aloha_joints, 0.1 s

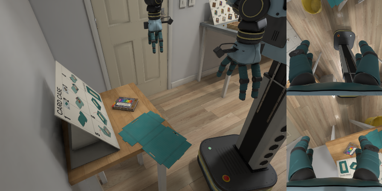R joints 133 31 -143 87 -50 70 121, 522 -231 251, 0 0 -100, 0 100 0, 112, tips 19 -66 131, 19 66 131, -19 66 131, -19 -66 131. L joints 145 58 -132 130 -65 80 -30, 351 209 265, 0 0 -100, 0 -100 0, 112, tips 19 66 131, 19 -66 131, -19 -66 131, -19 66 131. Torso joints 756. Base. Camera 676 613 572, -6 -80 -60, -99 14 -8
[2.528, 1.005, -2.298, 2.273, -1.128, 1.389, -0.525, 1.00, 0.019, 0.066, 0.131, 0.019, -0.066, 0.131, -0.019, -0.066, 0.131, -0.019, 0.066, 0.131, 2.327, 0.540, -2.500, 1.511, -0.866, 1.228, 2.108, 1.00, 0.019, -0.066, 0.131, 0.019, 0.066, 0.131, -0.019, 0.066, 0.131, -0.019, -0.066, 0.131, 0.756, 0.000, 0.000, 0.000]

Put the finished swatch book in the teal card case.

[2.525, 1.001, -2.297, 2.268, -1.127, 1.388, -0.527, 1.00, 0.019, 0.066, 0.131, 0.019, -0.066, 0.131, -0.019, -0.066, 0.131, -0.019, 0.066, 0.131, 2.322, 0.537, -2.499, 1.504, -0.864, 1.230, 2.105, 1.00, 0.019, -0.066, 0.131, 0.019, 0.066, 0.131, -0.019, 0.066, 0.131, -0.019, -0.066, 0.131, 0.756, 0.034, -0.010, 0.052]
